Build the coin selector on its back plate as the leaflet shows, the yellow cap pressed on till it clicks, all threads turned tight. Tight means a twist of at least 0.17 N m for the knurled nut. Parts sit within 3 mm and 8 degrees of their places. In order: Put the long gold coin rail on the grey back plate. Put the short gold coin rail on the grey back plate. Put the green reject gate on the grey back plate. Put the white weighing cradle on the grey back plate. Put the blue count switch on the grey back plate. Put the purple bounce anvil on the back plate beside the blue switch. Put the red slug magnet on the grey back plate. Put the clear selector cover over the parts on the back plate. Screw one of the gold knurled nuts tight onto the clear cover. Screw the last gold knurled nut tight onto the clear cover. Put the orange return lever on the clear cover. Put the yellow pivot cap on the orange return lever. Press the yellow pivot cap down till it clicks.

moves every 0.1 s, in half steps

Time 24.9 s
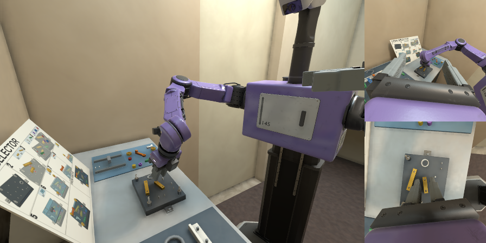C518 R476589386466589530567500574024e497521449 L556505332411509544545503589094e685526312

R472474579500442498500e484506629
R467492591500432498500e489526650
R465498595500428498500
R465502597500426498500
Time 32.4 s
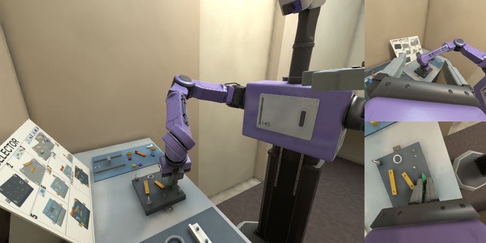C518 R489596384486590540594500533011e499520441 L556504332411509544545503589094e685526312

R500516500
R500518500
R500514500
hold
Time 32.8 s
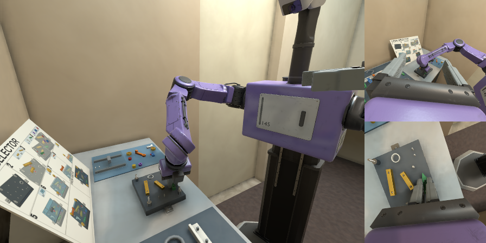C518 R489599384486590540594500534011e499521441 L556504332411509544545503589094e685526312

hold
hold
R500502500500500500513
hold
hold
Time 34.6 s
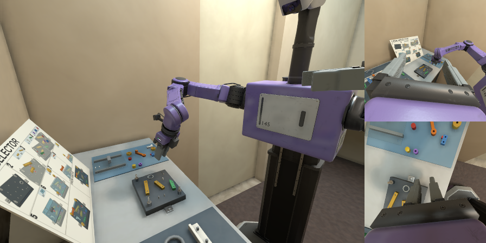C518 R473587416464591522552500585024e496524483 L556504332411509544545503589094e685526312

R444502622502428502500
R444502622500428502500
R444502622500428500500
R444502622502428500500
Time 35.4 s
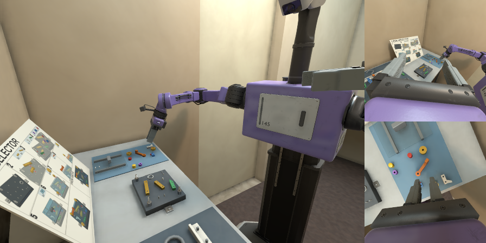C518 R454587456459590487471500596024e528543527 L556504332411509544545503589094e685526312

R459512589500446502500
R472524563500462502500
R483534535500478500500
R492540514
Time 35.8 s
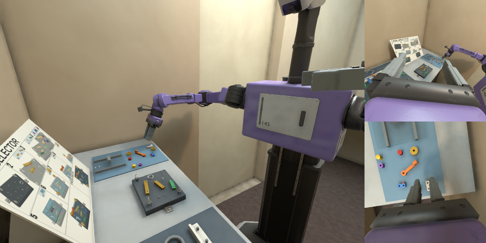C518 R449591467462590478451501587024e536548531 L556504332411509544545503589094e685526312

R498534504
R500526502
R500514500
R500508500
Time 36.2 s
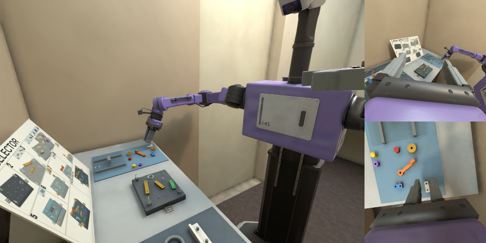C518 R449594467462590478451500587024e536548531 L556504332411509544545503589094e685526312

hold
hold
hold
R502510500500498500500
R504520502
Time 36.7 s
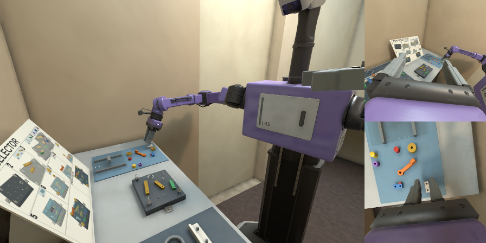C518 R450595467462590478450500587024e536548531 L556504332411509544545503589094e685526312

R504532502
R502538502
R500536502
R500530500
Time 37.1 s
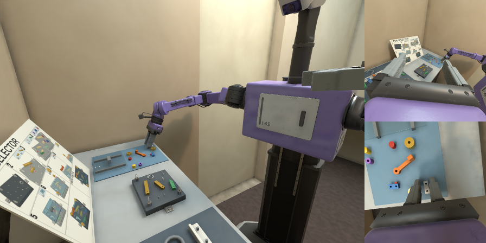C518 R450601468462590478450500587024e536548531 L556504332411509544545503589094e685526312

R500520500
hold
hold
hold
R500502500500500500476
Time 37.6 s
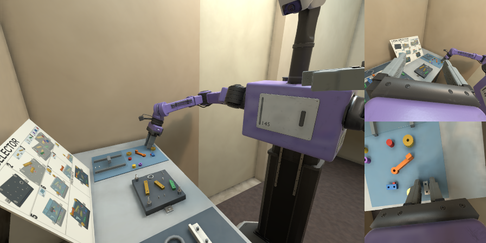C518 R450603467463590478450500587024e536548531 L556504332411509544545503589094e685526312

hold
hold
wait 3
R500494500
R500480500
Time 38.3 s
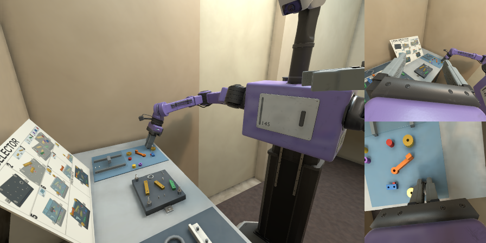C518 R450602467463590478450500587011e536548531 L556504332411509544545503589094e685526312

R502456496500504500500
R504434490500510500500
R511428472502526500500
R516434451502544500500
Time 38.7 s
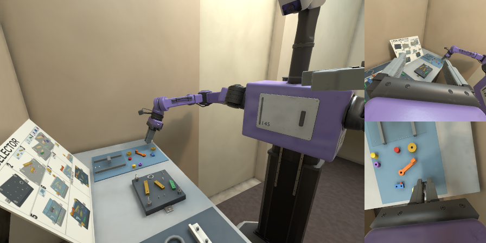C518 R450593466461590480455501589011e536547531 L556504332411509544545503589094e685526312

R524458429502564500500
R527480419500576500500
R529496413500582500500
R529500411500584502500
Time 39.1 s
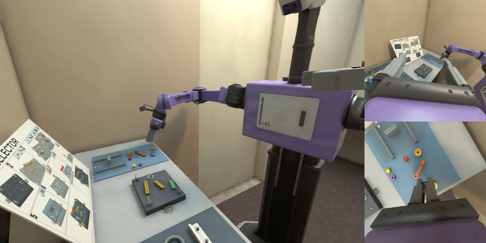C518 R455587453457590497493500600011e524541525 L556504332411509544544503590094e685526312

R529502411500584502500
R531502411500584500500
R531502411500584500500
R531502411500584500500
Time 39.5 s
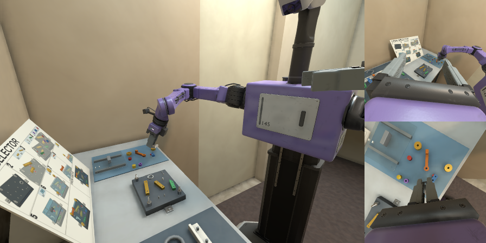C518 R460587438461590518541499591011e507533508 L556504332411509544544503590094e685526312

R531502411500584502500
R531502411500584502500
R531502413498584502500e462454369
R531502413498584500500e474460369
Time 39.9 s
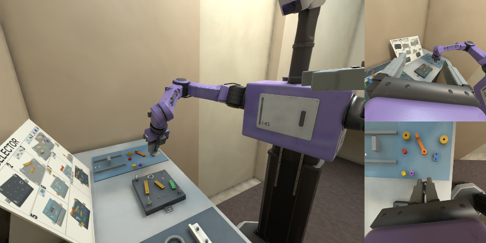C518 R465587423473590535579499561011e497525485 L556504332411509544544503590094e685526312

R531502413498584500500e486464374
R531502411500584500500e496468376
R531500411500584502500e504472382
R531502411500582502500e510480388
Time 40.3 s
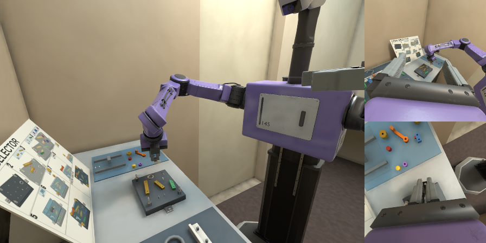C518 R471587408493590544599499517011e495520463 L556504332411509544544503590094e685526312

R531502413498582500500e515486395
R531502413498582500500e519494403
R531502411498584500500e523498411
R531502411500584502500e525504419
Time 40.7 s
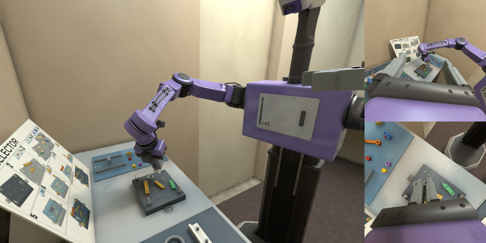C518 R476587394514590542595500469011e498518446 L556504332411509544544503590094e685526312

R531502411500582502500e526508425
R531502413500582500500e524514437
R529504419498576500500
R526506427498568500500
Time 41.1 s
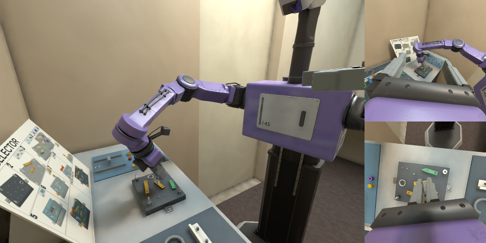C518 R481587379532590531569500428011e502521434 L556504332411509544544503590094e685526312

R518520447498552500500
R511532466500534500500
R505542484500518500500
R504544494
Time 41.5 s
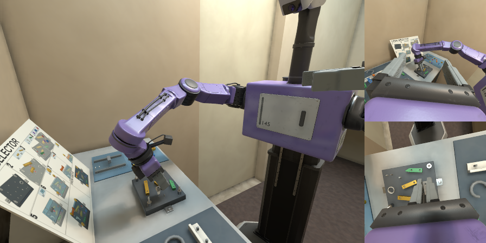C518 R484591371539590522550500413011e504524429 L556504332411509544544503590094e685526312

R500534498
R500522500
R500510500
hold
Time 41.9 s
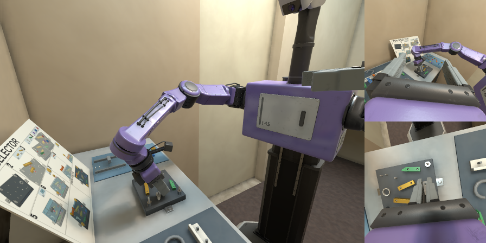C518 R484595371539590522549500413011e504526429 L556504332411509544545503589094e685526312

hold
hold
R498504500
R498506500
R500510500
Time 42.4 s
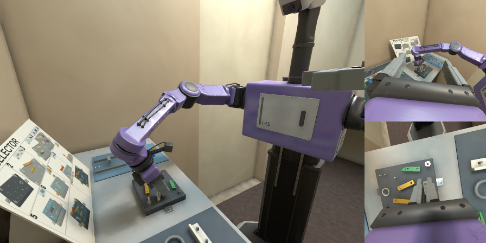C518 R484596371539590522549500413011e504526429 L556504332411509544545503589094e685526312

R500512500
R500516500
R500518500
R500516500
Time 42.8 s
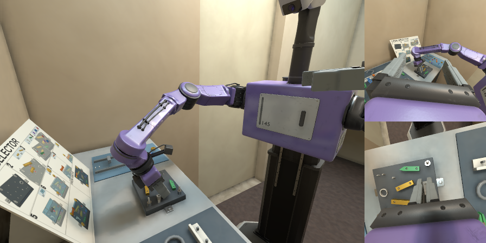C518 R484598371539590522549500413011e504527428 L556504332411509544545503589094e685526312

hold
hold
hold
hold
R500504500500500500519
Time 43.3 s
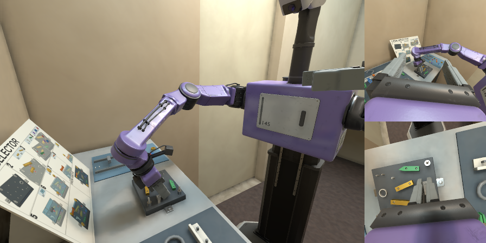C518 R484598371538590522549500413011e504528428 L556504332411509544545503589094e685526312

hold
hold
hold
R500496502
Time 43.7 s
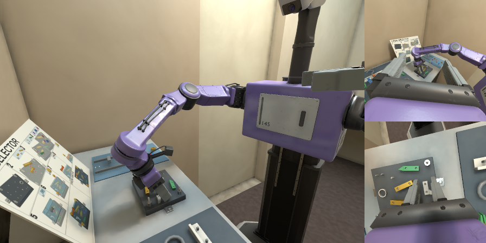C518 R484599371538590522549500413030e504528428 L556504332411509544545503589094e685526312

R500486502
R498466504500496500500
R496442510500488500500e498468514
R493436522500474500500e497466518
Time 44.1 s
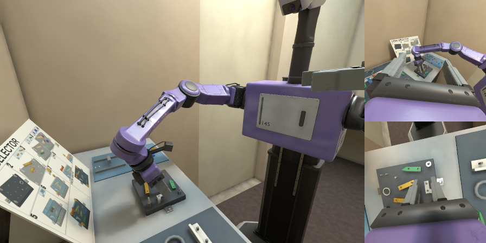C518 R484594371538590523551500414030e504525429 L556504332411509544545503589094e685526312

R487450538500454500500
R484474553500438500500
R478492563500428500500
R476500567500424500500
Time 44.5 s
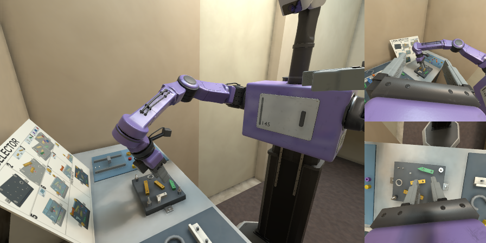C518 R481587379529590532575500434030e503520434 L556504332411509544545503589094e685526312

R478502569500422500500e480484555
R478502567500420500500e478490561
R478502567500420500500e478492569
R476502567500420500500e480494573
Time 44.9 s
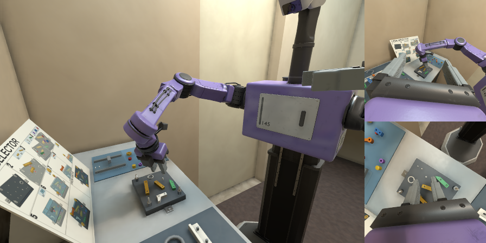C518 R477587390511590542597500474030e499518444 L556504332411509544545503589094e685526312

R476502569500422500500e481500581
R478502569500422500500e483504587
R478502567500422500500e485512593
R478502567500422500500e489518596
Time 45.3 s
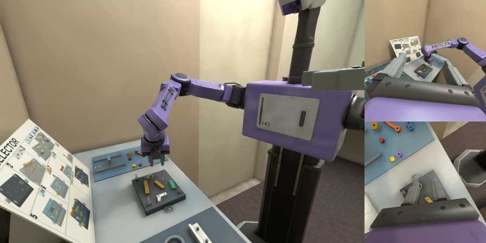C518 R473587402491590542598500521030e496519459 L556504332411509544545503589094e685526312

R478502567502422500500e495522602
R478502567502422500500e501528610
R478502567500420500500e508536612
R478502569500420498500
